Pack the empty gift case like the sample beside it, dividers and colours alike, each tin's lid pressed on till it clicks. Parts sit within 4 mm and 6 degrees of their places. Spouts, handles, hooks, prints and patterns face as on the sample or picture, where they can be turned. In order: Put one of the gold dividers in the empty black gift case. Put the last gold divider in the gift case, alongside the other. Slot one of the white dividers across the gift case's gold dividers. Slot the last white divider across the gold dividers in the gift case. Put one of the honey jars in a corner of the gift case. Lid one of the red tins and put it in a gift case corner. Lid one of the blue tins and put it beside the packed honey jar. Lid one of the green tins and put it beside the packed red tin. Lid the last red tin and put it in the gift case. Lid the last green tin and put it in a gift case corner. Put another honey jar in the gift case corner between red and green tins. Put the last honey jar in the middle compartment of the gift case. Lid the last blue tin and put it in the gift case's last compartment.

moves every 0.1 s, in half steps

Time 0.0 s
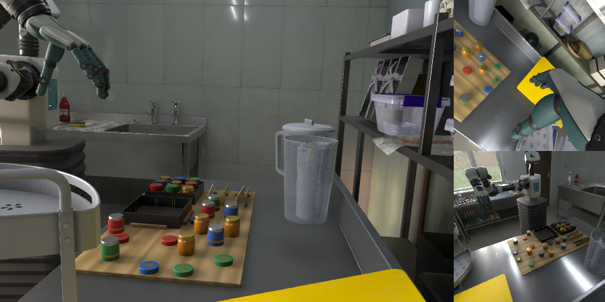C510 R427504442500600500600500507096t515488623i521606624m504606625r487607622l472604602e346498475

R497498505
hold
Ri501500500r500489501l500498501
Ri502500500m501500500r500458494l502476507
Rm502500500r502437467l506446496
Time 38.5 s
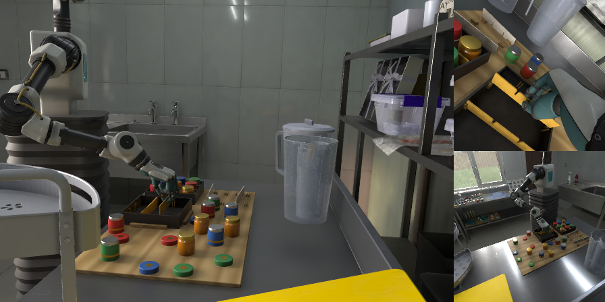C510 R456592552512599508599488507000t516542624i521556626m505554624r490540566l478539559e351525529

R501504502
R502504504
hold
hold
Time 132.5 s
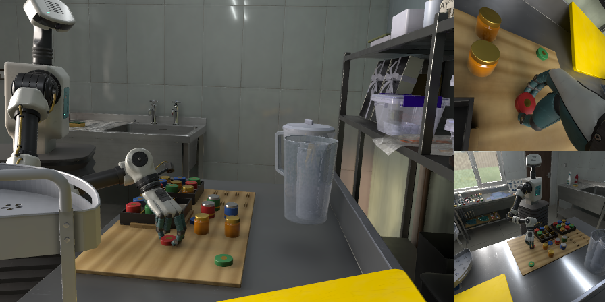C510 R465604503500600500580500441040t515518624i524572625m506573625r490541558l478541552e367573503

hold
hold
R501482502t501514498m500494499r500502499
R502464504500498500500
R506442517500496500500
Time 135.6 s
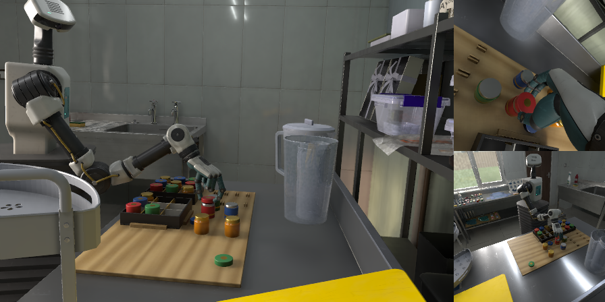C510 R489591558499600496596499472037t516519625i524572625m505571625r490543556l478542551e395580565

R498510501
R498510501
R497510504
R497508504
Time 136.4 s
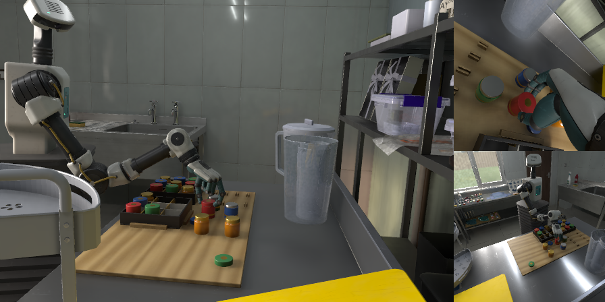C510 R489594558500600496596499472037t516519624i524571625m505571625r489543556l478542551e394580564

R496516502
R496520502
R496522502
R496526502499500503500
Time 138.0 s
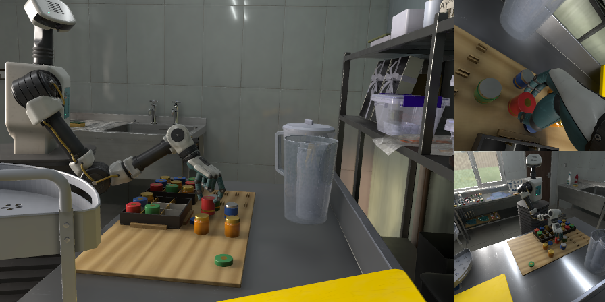C510 R489590557500600496596499472038t515519624i524572626m505572625r489543556l478542551e395580565

R484420499500498500500t501524494i499487497
R461416492503492501500t501519496i499490498m500491498
R431434487503486501500
R408460480504482500500
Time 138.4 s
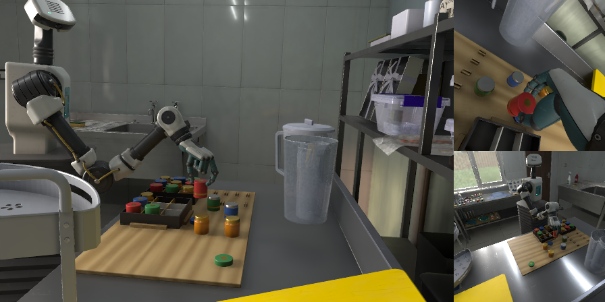C510 R483577556500600497597499477038t515518624i524572626m506572625r489543556l478542551e398578564

R402492476504482500500
R407510478504482500500
R432524484503486501500
R459530493501492502500
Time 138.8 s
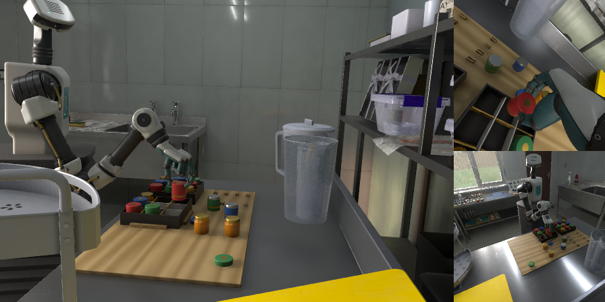C510 R465579552501600500599499489039t515518624i524572626m505572625r489543556l478542551e386585554

R482524500
hold
R498500501501500502500
hold
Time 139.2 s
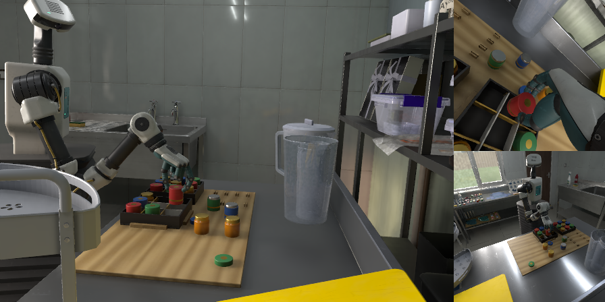C510 R464581552499600500599501489039t515518624i524572626m505572625r489543556l478542551e382587553

hold
hold
hold
R497510504494500496500
R498524505491500495500
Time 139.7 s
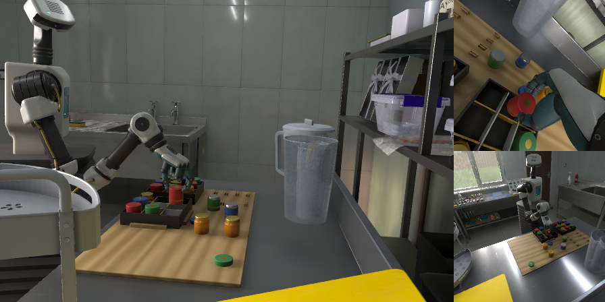C510 R464582551500600499599500489039t515518624i524572626m505572625r489543556l478542551e382587553

R498542505
R499548503496500497500
R498544501
R496530502
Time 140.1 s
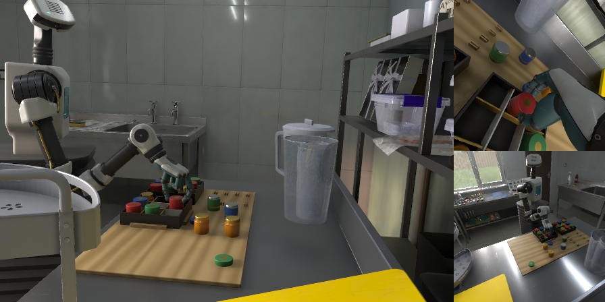C510 R464590552501600496599498489039t515518624i524572626m505572625r489543556l478542551e375589555

R497512504
R499502503
hold
R498498501t502519497m501491497
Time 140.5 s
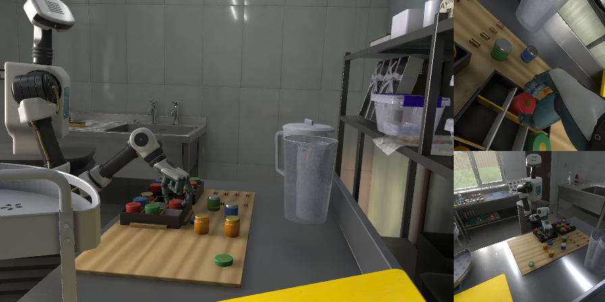C510 R464593552502600496599498489038t515518624i524572626m505572625r489543556l478542551e374590555

hold
Rt501510499i499495499m500495499
R499498503500502500500t500500499i499500500m499500500
Rt500498500i500502500m499502500
R498498501500500500500t500496500i500504500m500504500
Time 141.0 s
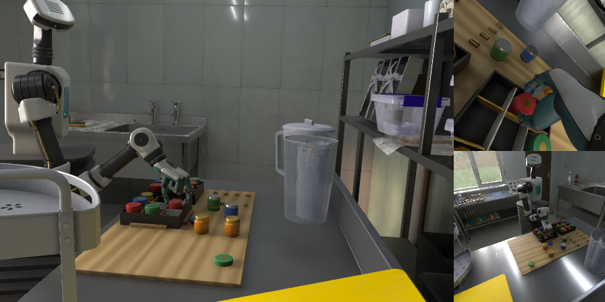C510 R464593552502600496599498488042t515516624i524573626m505573626r489543556l478542551e374590555

R498488501500498500500t500491500i500512500m500512500r500499502l500499501
R498470501t500490500i500513500m501513500r501497504l501497503
R506456486t500494500i500509500m501509500r500499505l501497504
R522454458t500499500i500503500m501503500r500499503l501499506
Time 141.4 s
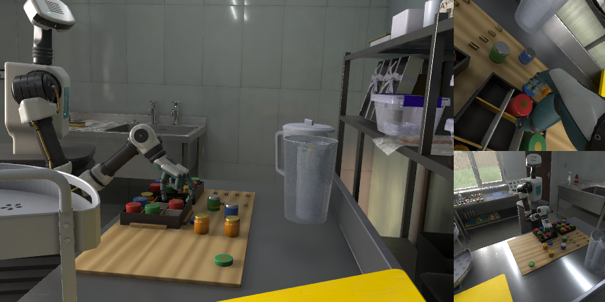C510 R464589551502600496599498489064t515507624i524586626m506586626r490541559l478539553e376589554

R539464425r500501504
R550480402503500501500r500500504l501500503
R554490392
R555494389r500500502l500500502
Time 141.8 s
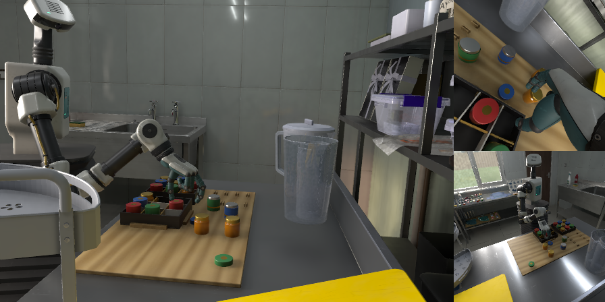C510 R474585533501600497599499489064t515507624i524586626m507586626r490541564l479539558e384581525

R554496392502500499500r500500502
R557494392l500500501
R558496390502500499500r500499501
R558496390
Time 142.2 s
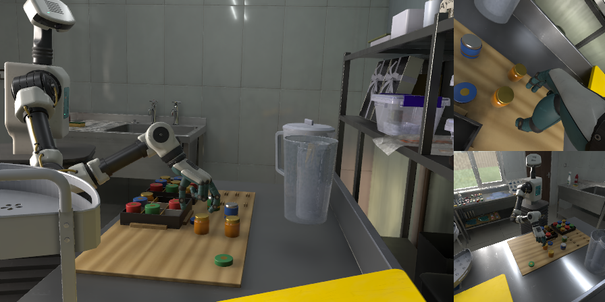C510 R483585514500600498599499489064t515507624i524586626m507586626r490541566l478539560e387568505

R557496388502500499500
R558496390
R555500393
R550504402501500497500
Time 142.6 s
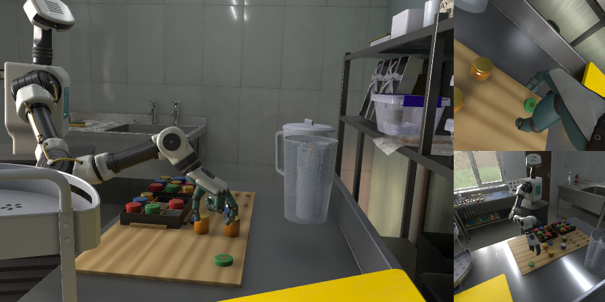C510 R495585492500600499599500489064t515507624i524586626m507586626r490540566l478539560e395558502

R541512420
R527522447500500500500
R514524473
R505514493
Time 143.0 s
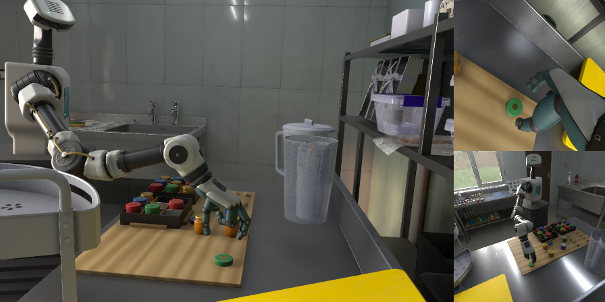C510 R503589477500600501599500489064t515507624i524586626m507586626r490540566l478539560e404553505

hold
hold
hold
hold
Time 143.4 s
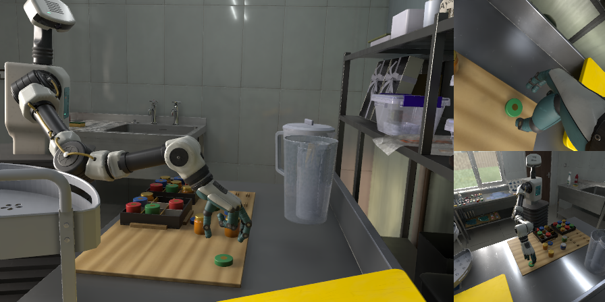C510 R503589477500600500599500489064t515507624i524586626m507586626r490540566l478539560e404553505

R496516502t500505500i500496500m500495500
R496536500
R496554500t500505500i500496500m500495500
R496558502t500504500i500496500m500494500
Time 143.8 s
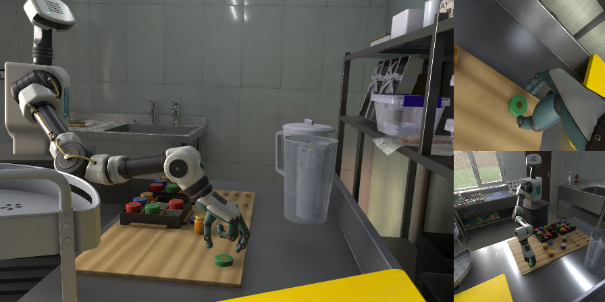C510 R503597476500600500599500489054t515513624i524582626m507581626r490540566l478539560e404555506

R497550504t500504500i500496500m500494500
R496534502t500504500i500495500m500494500
R496514502t500504500i500495500m500494500
Rt500504500i500494500m500494500
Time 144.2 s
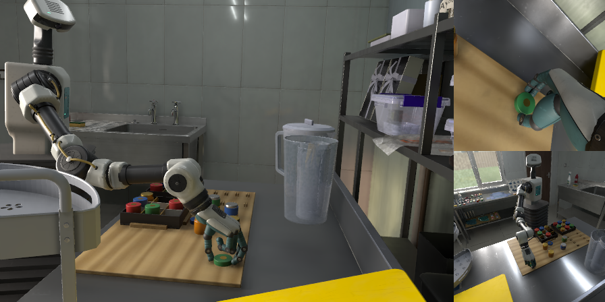C510 R503604477500600500599500489043t515517624i524576626m506573626r490540566l478539560e404557508

Rt500499500i500494500m500499500
Ri500494500
Rt500503499i500498499m500497499
Rt500510499i499497499m500495499r500500499l501500499
Rt501513499i499496499m500494499r500500497l501500497
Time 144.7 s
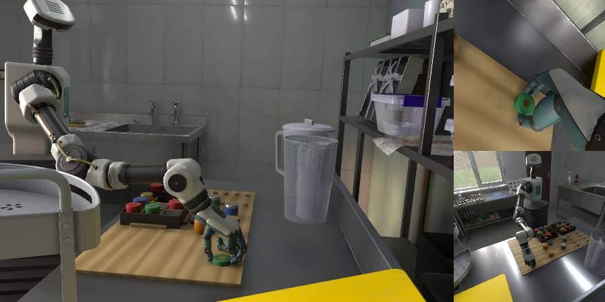C510 R503604477500600500599500489042t515515624i524572626m506572626r490540566l478539560e404557508

Rt501513498i499495499m500494498
Rr500500497l501500497
Rr500500497
R499496503r500500497l501500498
Rt501513498i500494499r500500497l500500498
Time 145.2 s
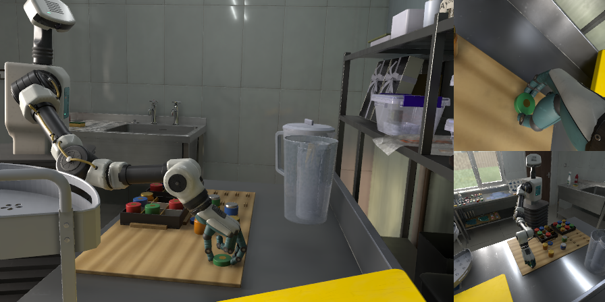C510 R503604477500600500599500489040t515517624i524572625m507571625r490540561l479539555e404557508

Rl500500498
R496488502t501514498m499494498r500501497l500500498
R496470502m499493498l500501498
R497448512i499494499
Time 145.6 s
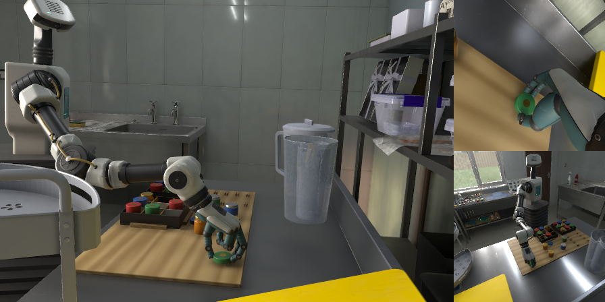C510 R503601477500600500599500489040t515517624i524572625m506571625r490541558l479540552e404557508

R495428531499498498500
R490426558500494500500r499501499l500501499
R487434584500492500500t501515498
R486452604500490500500r500501499l500501499
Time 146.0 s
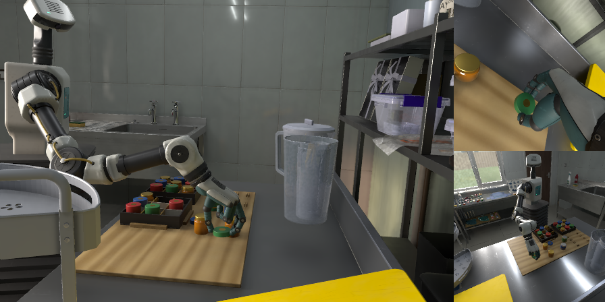C510 R502588489501600500600499493039t515517624i524572625m506571625r490541557l478541551e401558506

R485472616500488500500r500502499
R485486621501486502500t501514498
R486494622501488502500
R488496622500488500500
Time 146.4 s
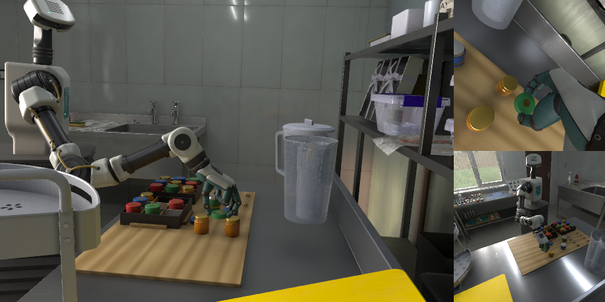C510 R499586512500600499600500501039t515517624i524572625m506571625r490543556l478541551e400565514

R486496622500488500500
R485496621500488500500
R485496621503488501500
R487498620501488502500
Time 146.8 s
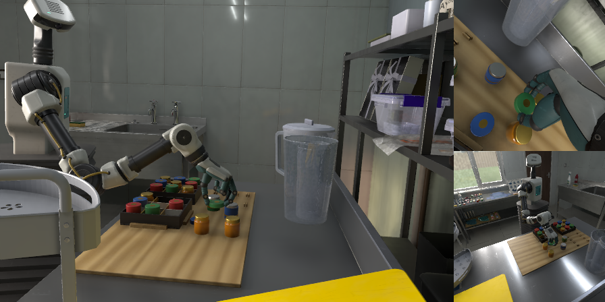C510 R497586536500600500600500509039t515517624i524572625m506571625r490543556l478541551e401573530

R488496622500486500500
R488496622500486500500
R485496621500488500500
R485498616500488500500
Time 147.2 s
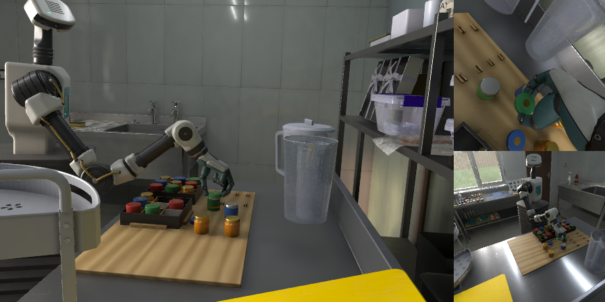C510 R495586559500600500598500518039t515517624i524572625m506571625r490543556l478541551e402576551

R487502606500490500500
R489506588500492500500
R491512564500494500500
R494512538
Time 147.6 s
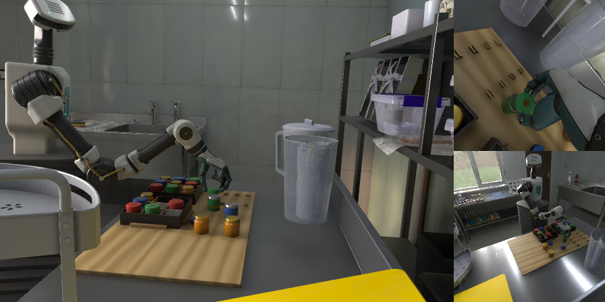C510 R493588574500600500597500523039t515517624i524572625m506571625r490543556l478541551e400576567

R497506517
hold
hold
Rt501519496i499491498m500491497
R500500500503498501500t502531491i498485496m500485494r500500501l500500501
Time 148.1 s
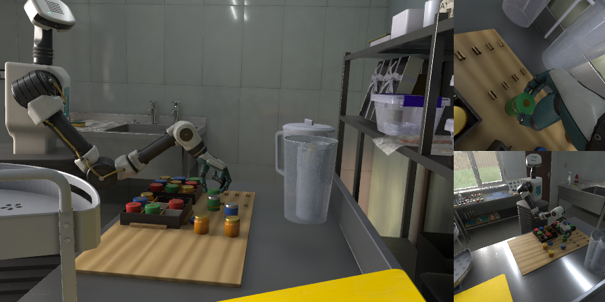C510 R493589576500600500597500523039t515518624i524572625m506571625r490543556l478541551e399576569

R503506501504500503500t503542485i497479494m500480492
R502510499
R499510503t503539487r500500499l500500499
R498510501t503537488i498481495m499481493
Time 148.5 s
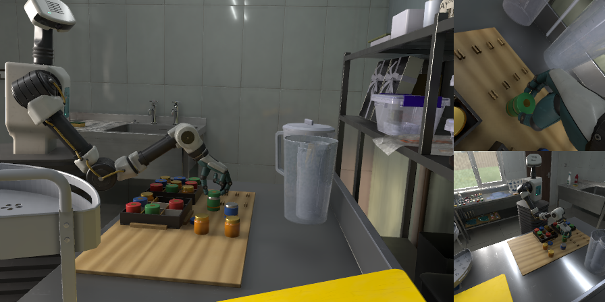C510 R493591576499600501597501523038t515518624i523571625m507571625r490543556l478541551e400577567

R498508501t504537488
R498508501t504537488i498482495m499482494
R496510502t503531491i498485496m500485495
R496508502
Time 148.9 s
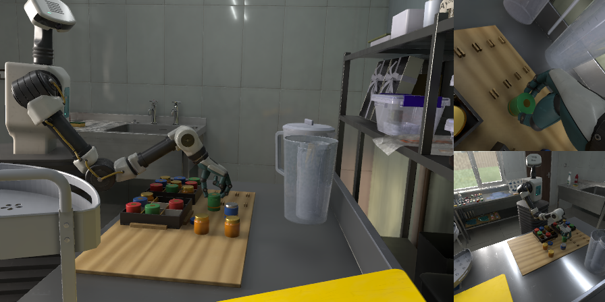C510 R494593576499600501597501523038t515518624i523571625m506571625r490543556l478541551e399577567

R498508501
R498510501t504536489i498482495m499482494
R496512502t504539487i498481495m499481493
R496516502t505543484i498479494m499479492
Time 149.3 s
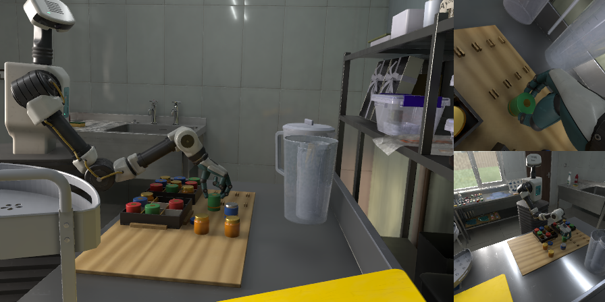C510 R494594576499600501597500523038t515518624i524571625m506571625r490543556l478541551e399577567

R496518502
R496520502
R496524502
R496526502
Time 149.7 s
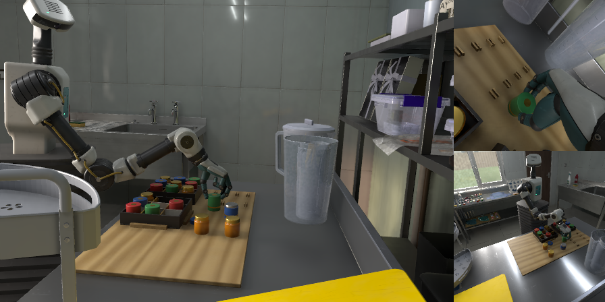C510 R494595576500600501597499523037t515518624i524571625m505570625r490543556l478541551e398577567

R496528502
hold
R503500501500500500500
hold
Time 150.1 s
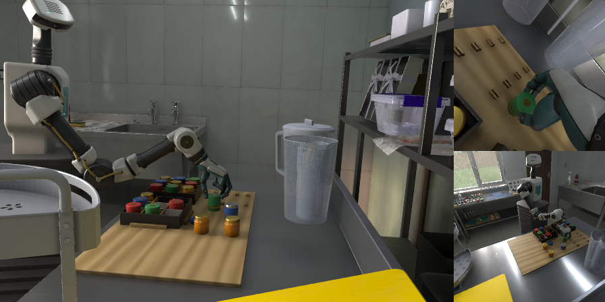C510 R494594576500600502597499523038t515518624i524571625m505570625r490543556l478541551e398577567

hold
hold
hold
hold
R499488503
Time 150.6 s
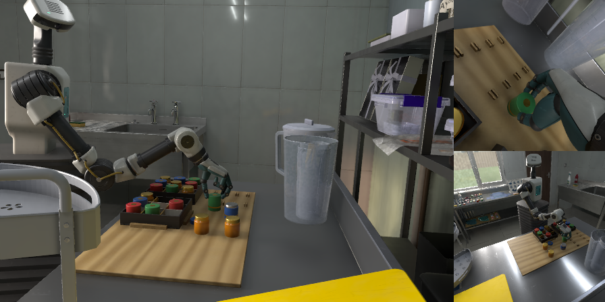C510 R494594576500600502597499523037t516518624i524571625m505570625r490543556l478541551e398577567

R496470502t502537489i497482495m500483494
R491446500t501532491i498484496m500485495
R480428496500496500500t501528492i498486496m501486495
R459418489500492500500t501526494i498488497m501487496
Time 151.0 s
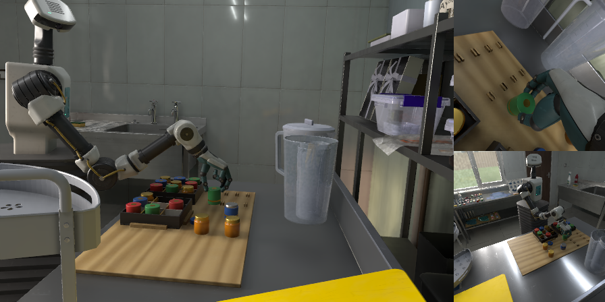C510 R493586576500600502597499524038t515518624i524571625m506571626r490543556l478541551e400576567

R434422479498488501500t501524495m500488496
R413446471498484501500t501523495i499490498m499489496
R400472468498482501500t502522495
R403500469498482501500t502521496i499491498
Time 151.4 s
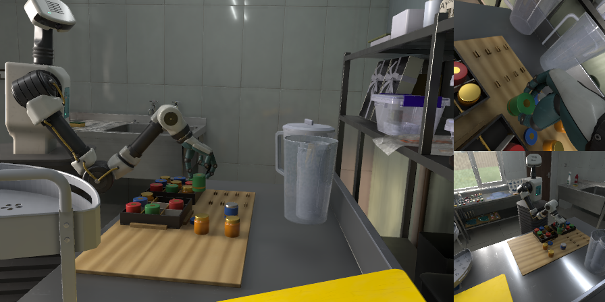C510 R481575571501600501595499531039t514517624i524571625m506571626r490543556l478541551e397579562

R414516475498484501500m500490497
R443528483499490503500t501520496
R467530492
R486520498501498502500
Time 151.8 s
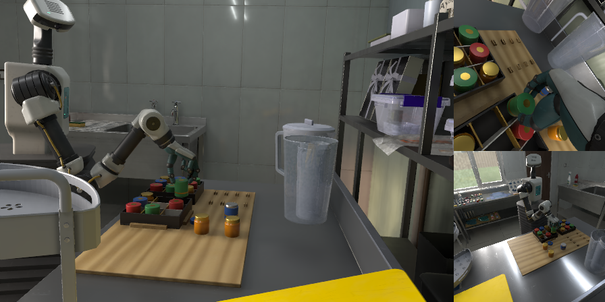C510 R466580566500600500592500540039t515517624i524571625m506571626r490543556l478541551e387585555

R495508503
hold
hold
R498496501
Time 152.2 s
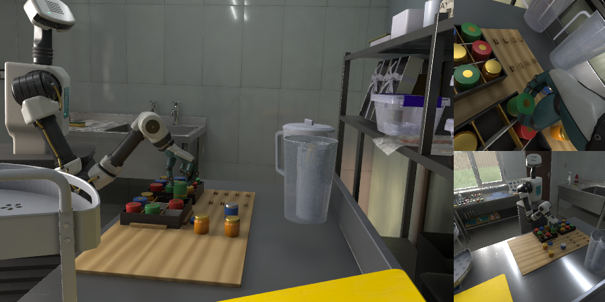C510 R466581566500600500592500540039t515517624i524571625m506571626r490543556l478541551e386585554

R498504501496500502500
R501518502495500503500
R502534504493500503500
R500546504
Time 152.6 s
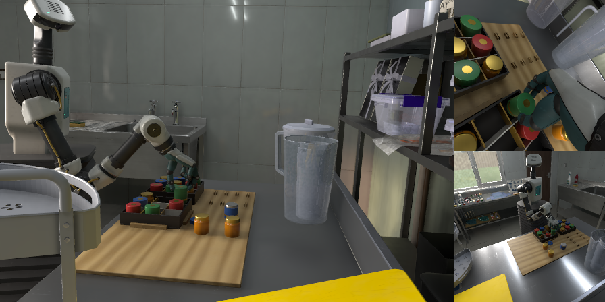C510 R466586566498600497591503540039t515517624i524571625m506571626r490543556l478541551e385586556

R499544503497500499500
R498534501
R498518501
hold
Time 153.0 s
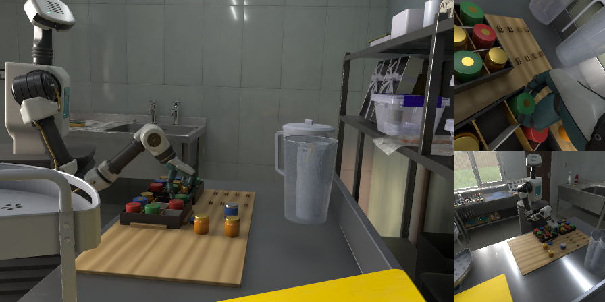C510 R466593566498600496591503540039t515517624i524571625m506571626r490543556l478541551e381587556

hold
Rt502519496i499492498
hold
R498498501t501515498i499494499m500492498
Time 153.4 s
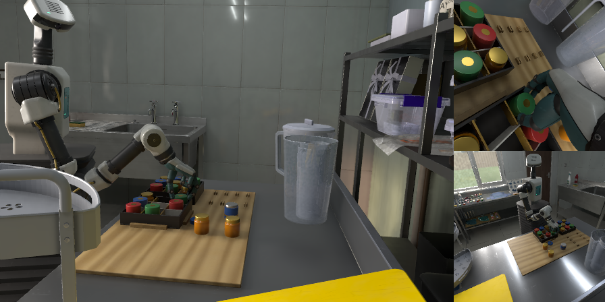C510 R466593566498600496591503540039t515517624i524571625m506571626r490543556l478541551e380587556

Rt500505500i500498500m500497500
R498498501500502500500t500499500i500501500m500501500
Rt500497500i500503500m500503500
R497496504500500500500t500496500i500505500m500505500
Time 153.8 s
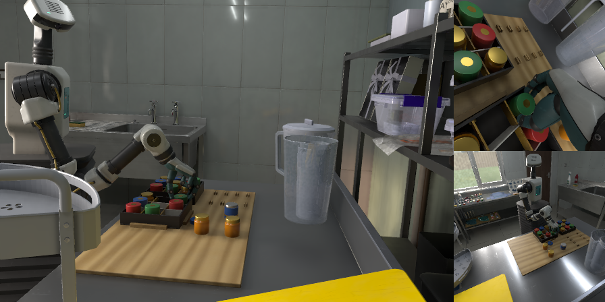C510 R466593566498600497592503539044t515514624i524573626m506573626r490543556l478541551e380587556

R497482504t500494500i500509500m500510500r500498504l501499503
R502466499t500498500i500507500m500508500r500499504
R516458483t500501500m500504500r500498507l501498506
R533460462l500499503
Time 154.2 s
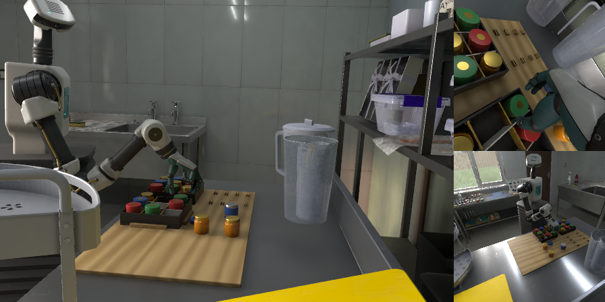C510 R468587564498600497592503540055t515511625i524581626m506581626r490541562l479539556e384586555

R553472439502500499500r500500503
R568484425t500501500r500500502l500500502
R575492417m501500499r500500502
R576494419502500499500r500500502
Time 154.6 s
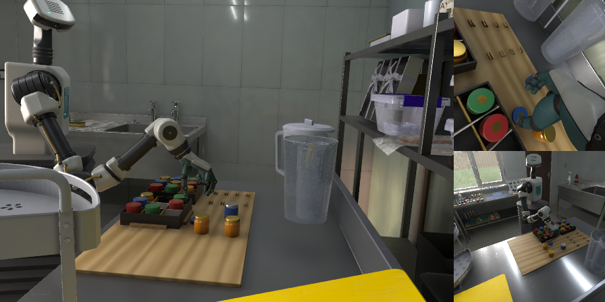C510 R482585549498600498592503540054t515512625i524581626m506581625r490540565l478539558e393579536

R574494419l501500502
R574496420501500497500r500500501
R575496417
R573498420503500496500
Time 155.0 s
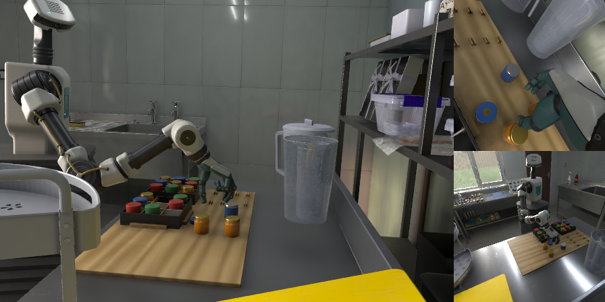C510 R497585533498600499591502540054t515512625i524581626m507581625r490540566l479539559e402569525

R567502427
R558508436
R541516456
R524520473
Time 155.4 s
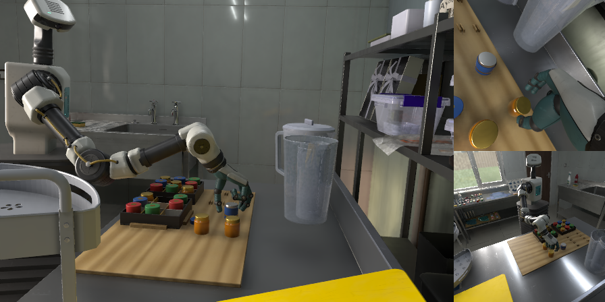C510 R507587522499600500591501540054t515512625i524581626m507581625r490540566l479539560e411561523

R510514488
hold
hold
hold
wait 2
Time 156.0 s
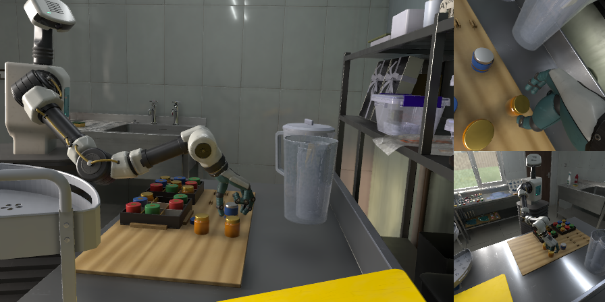C510 R509589521500600500591501540054t515512625i524581626m507581625r490540566l479539560e412560523

R496510502t500505500i500495500m500495500
R496522502501500497500
R496526502t500505500i500495500m500495500
R496520502t500504500i500494500m500496500
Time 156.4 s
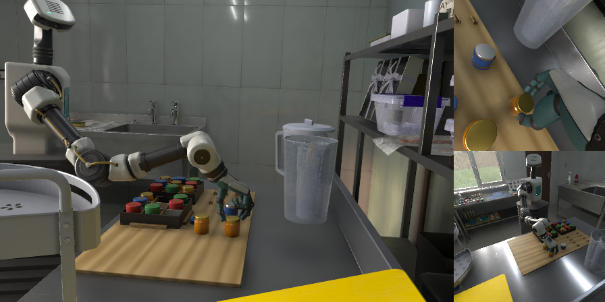C510 R508593521501600500591499540043t515518625i524576626m507576625r490540566l479539560e410561523

R498510501t500504500i500494500m500496501
R498502501t500504500i500494500m500496500
Rt500504500i499497500m500495500
Rt500500499i499500500m500494500
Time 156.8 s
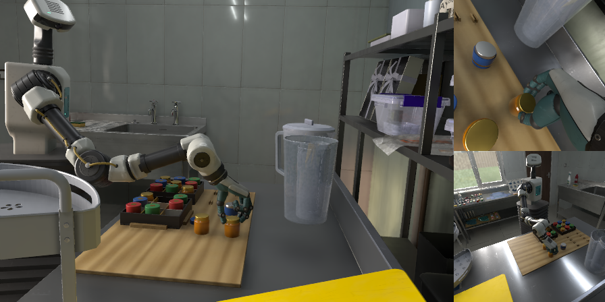C510 R509595521501600500591499540036t515520625i524571626m507571626r490540566l479539560e410562523

Rt501505499i499497499m500498499
Rt501513497i499493498m499496498r500500498l500500498
Rt502522495i499490498m499494497r500500497
Rt502522495i499490498m500492497r500500497l501500497
